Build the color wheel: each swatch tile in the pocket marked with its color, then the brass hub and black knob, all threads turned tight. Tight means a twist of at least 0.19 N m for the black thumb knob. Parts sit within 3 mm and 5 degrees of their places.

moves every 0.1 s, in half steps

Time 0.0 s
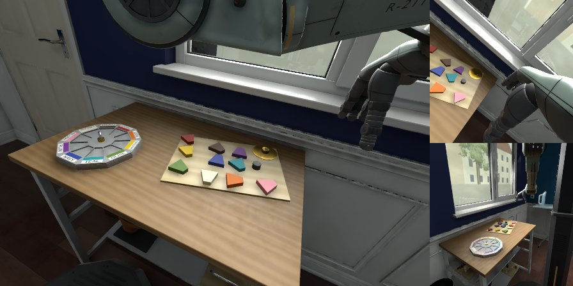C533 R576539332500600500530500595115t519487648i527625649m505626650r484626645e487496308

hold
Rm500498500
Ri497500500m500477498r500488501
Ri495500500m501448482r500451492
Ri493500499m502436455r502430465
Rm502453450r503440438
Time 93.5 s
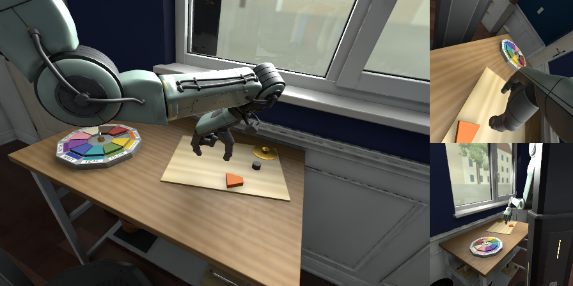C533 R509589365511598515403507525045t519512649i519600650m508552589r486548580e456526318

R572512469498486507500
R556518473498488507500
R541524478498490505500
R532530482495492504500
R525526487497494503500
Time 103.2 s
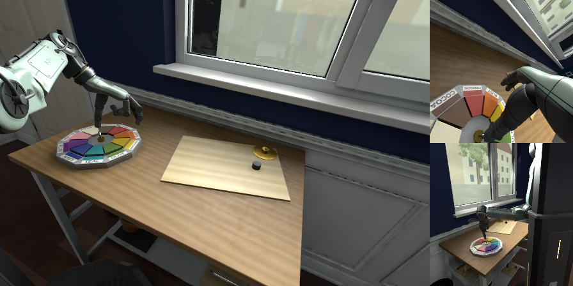C533 R421589404505599488591501542114t519488648i530624649m508618650r486548579e416534312

Ri500501500
hold
Rm500502500
hold
R502500499t500507501i500498500m500497500
R508500499t500511501i500495500m500493500
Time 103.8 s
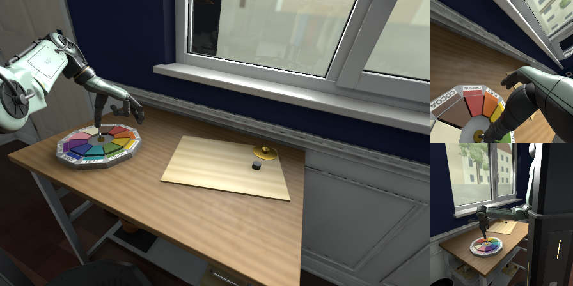C533 R422589404505599488591501542115t519489648i530624649m508625650r486548579e416534312

R519500499t500513501i500492500m500490500
R542500499502498499500t500511500i500491500m500489500
R568500498502496499500t500511500i500490500m500489500
R588500497503496501500t500511500i500490500m500489500
R604500498504496500500t500511500i500490500m500489500
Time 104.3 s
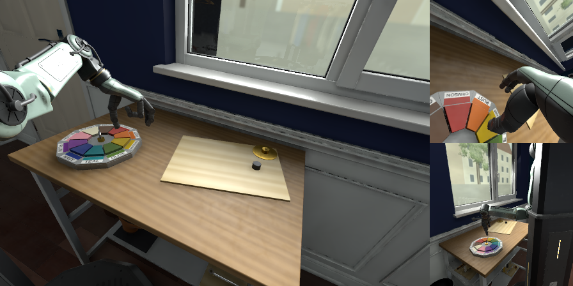C533 R436589404505599489590501544082t519508648i530610650m508608649r486548579e419535308

R610500498504496500500t500511500i500489500m500489500
R610500498t500511500i500489500m500489500
R610500498504496499500t500510500i500489500m500489500
R610500498504496499500t500502500i500489500m500490500
R610498498504496499500t500501500i500495500m500495500
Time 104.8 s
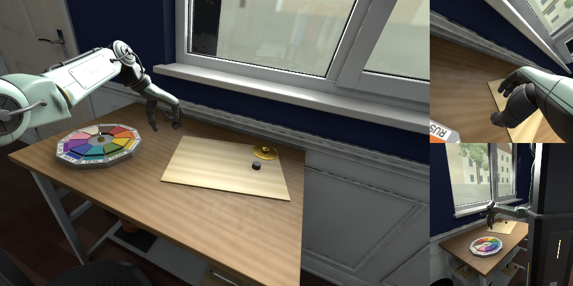C533 R466589404503600492588501548050t519522649i530592650m508591650r486548579e421535306

R608498498504496499500t500501500i500496500m500497500
R611500500504496499500t500503500i500498500
R611500500504496499500t500502500i500499500m500498500
R611498500502496499500t500506499i500497500m500496499r500501497
R610498498502496499500t501500500i500501500m501500500r500501500
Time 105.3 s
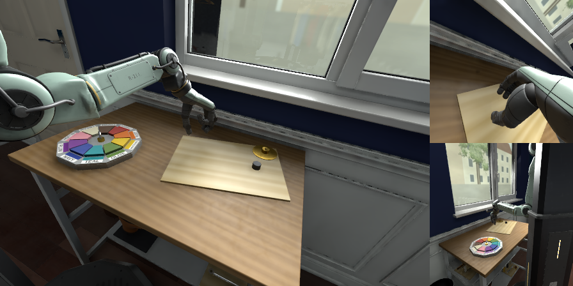C533 R496589404502600494586501551044t519525648i530588650m508587649r486548579e427534314

R610500498504496500500t500504500i500498500m500499500r500500499
R610500498t500498501i500500501m500502501r500500502
R610498498502498499500
R609498500502496499500i500501500r500500501
R609500500504496500500t500499500
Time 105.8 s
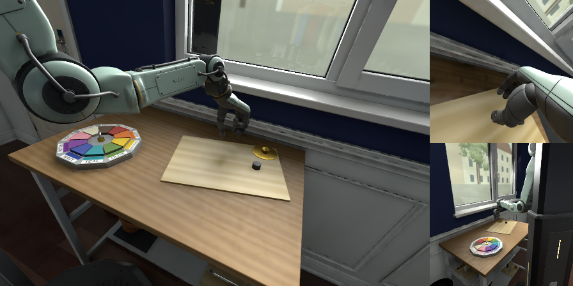C533 R526589403501600496584501554044t520525649i530588650m508588650r486549580e442530324

R610500498504496500500
R610506498502496499500
R604514500502496499500
R584524501502496499500
R564532500502498499500
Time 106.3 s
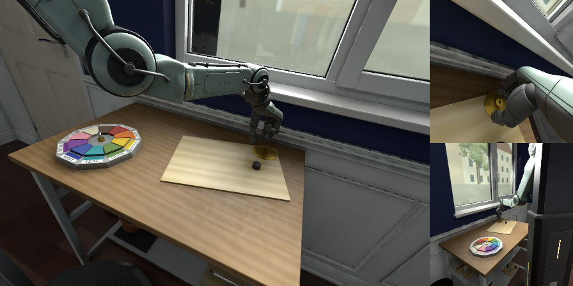C533 R554592403500600499582501558045t519524649i530588650m508588650r486549580e463519333

R547530500502498499500
R528522500
R513512501502500499500
hold
hold
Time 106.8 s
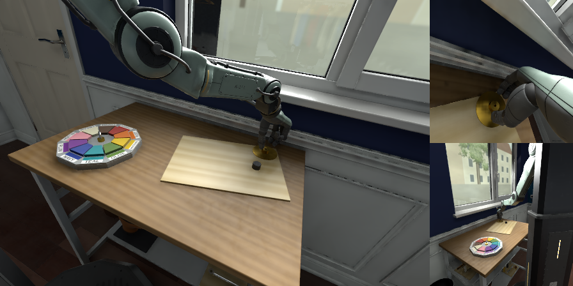C533 R562597403499600500581501558045t519524649i530588650m508588650r486549580e472513336

hold
hold
R500514500t500504500i500497500m500496500
R500528500t500506500i500495500m500495500
R498528501m500495500
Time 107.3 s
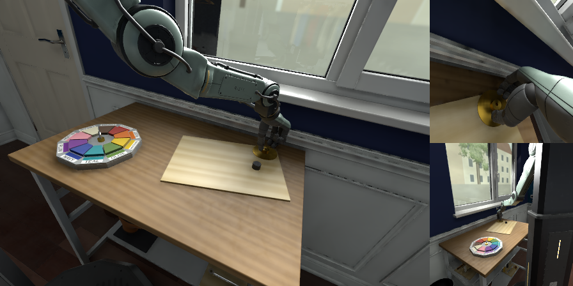C533 R561600403500600500581500558041t520526649i530587650m508586650r486549580e473512337

R500520500t500505500i500495500m500495500
R500512500t500505500i500495500m500495500
R500504500t500505500i500495500m500495500
Rt500505500i500495500m500495500
Rt500505500i500495500m500495500
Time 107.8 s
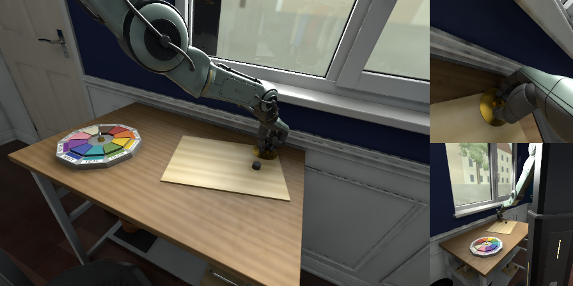C533 R561603403500600500581500558024t520535649i530578650m508577650r486549580e475510338

R500500500t500500499i500495500m500495500
Rt500502499i500499499m500499499
Rt500509498i500497499m500497498r500500499
Rt501517496i499495498m500495497r500500496
Rt502520494i499493498m500492497
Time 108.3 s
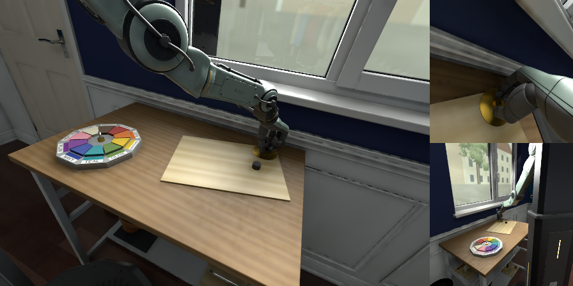C533 R561604403500600500581500558020t520537649i531576650m508575650r486549578e475510338

Rt502518495i499492498r500500496
Ri499491498r500500497
Rr500500497
R500498500r500501497
R500488500
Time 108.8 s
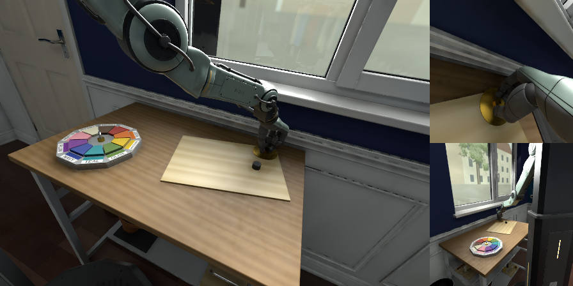C533 R561604403500600500581500558018t520538648i531576650m508575650r486549572e474510338

R500474500m499491497r500501497
R498452501
R494434500t501516495i498491497r500501497
R478434498500496500500
R456454497500494500500
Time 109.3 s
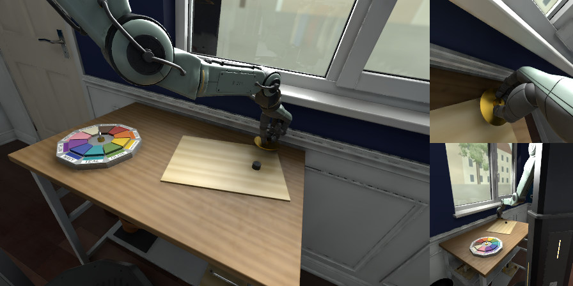C533 R559591403500600500581500559018t521538648i531575650m507575650r486551568e468517334

R430478496500492500500
R409492497500490500500t500516495r500501499
R398498495500488500500
R396498496501488502500
R395500494499490503500
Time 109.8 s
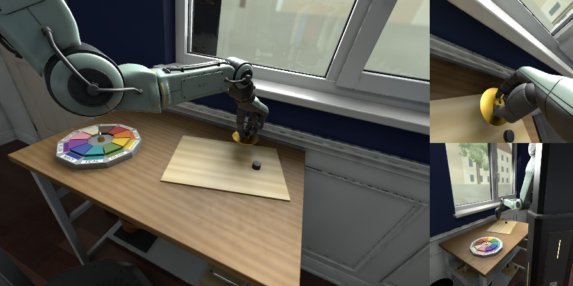C533 R538588402501600500576499565018t520538648i531575650m507574650r486552567e448528324

R396502496499490503500
R394502497501488502500
R394500497501488502500
R394500495498490501500
R395500494498490501500
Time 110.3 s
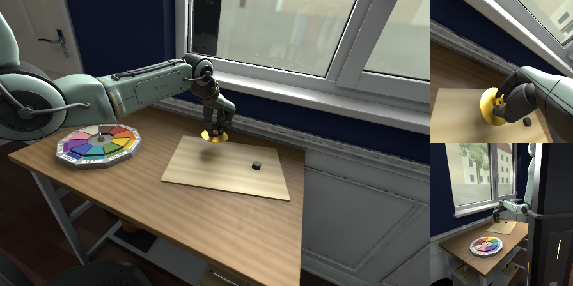C533 R506588400501600500568500573018t520538648i531575650m507575650r486552567e430534312

R395500494501488502500
R396500496501488502500
R396502496501490502500
R396502496501490502500
R395500494499488503500
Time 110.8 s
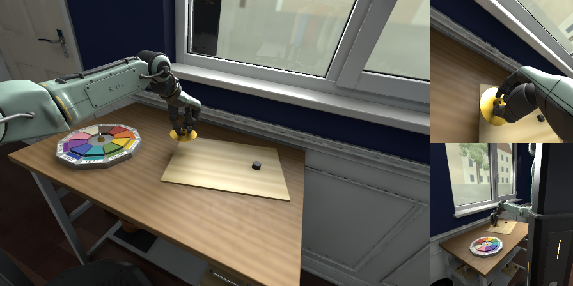C533 R477588399501600500560499580018t520538648i531575650m507575650r486552567e418535298

R394500495499488503500
R396500496501490502500
R396500496501490502500
R396500496501488502500
R394500497501488502500
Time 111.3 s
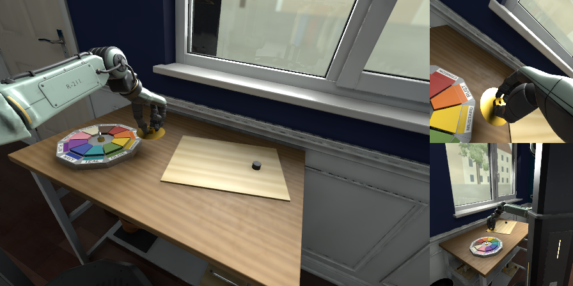C533 R448588397501600500552500586018t520538648i531575650m507575650r486552567e415533285

R394500497501488502500t499516495m501491496
R396498496501490502500
R395500494499490503500
R396500496499488503500
R405500497499488503500
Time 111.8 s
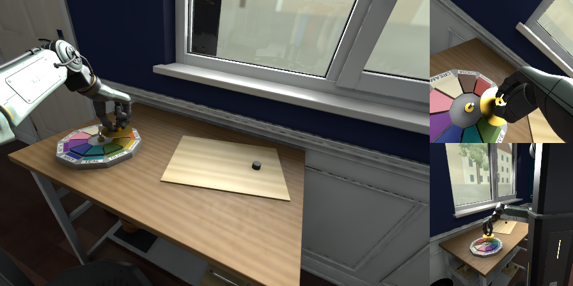C533 R420588395501600500543500590018t520538648i531575650m508575650r486552567e422533281

R418500498499490503500
R444500499501494502500
R470500500501496502500
R489500500
hold
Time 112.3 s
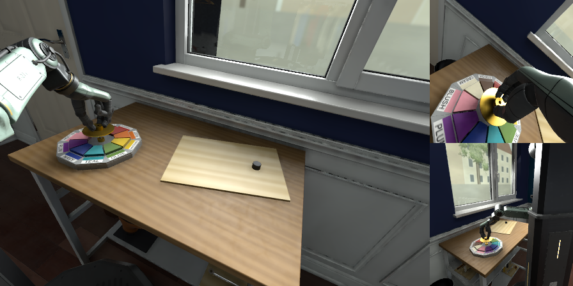C533 R407588395500600500538500593018t520538648i531575650m508575650r486552567e425533283

hold
hold
R498500501
R499502498501500497500
R499506498
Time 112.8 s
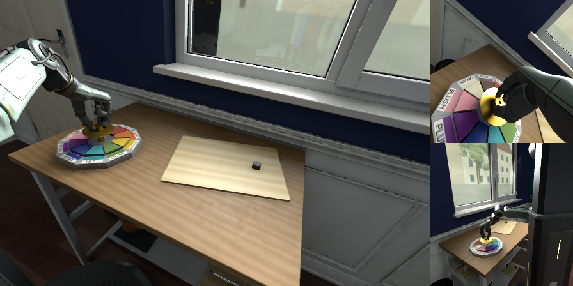C533 R406589395501600500538499593018t520538648i531575650m508575650r486552567e426533283

R499508498
R500508500
R500508500
R500510500502500499500
R499510498
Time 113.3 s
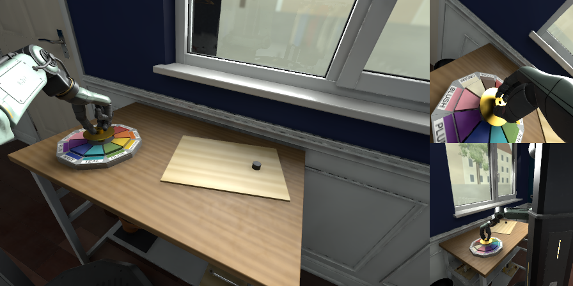C533 R406592395501600501538499593018t520538648i531575650m508575650r486552567e426533283

R499510498
R500508500
R500508500
R500498500
hold
